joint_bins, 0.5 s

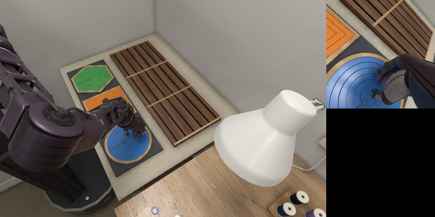R joints 75 96 -124 122 41 -41 66, 249 -377 904, -35 10 -93, 90 -25 -36, 16, tips 13 25 104, 20 54 105, 5 54 105, -8 34 55, -18 33 50. Torso joints 790. Base. Camera 78 -711 1567, 42 40 -82, 68 -73 -1

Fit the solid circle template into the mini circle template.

144 94 162 127 150 92 137 141 128 121 128 128 134 128 128 134 128 128 128 128 128 128 128 128 128 128 128
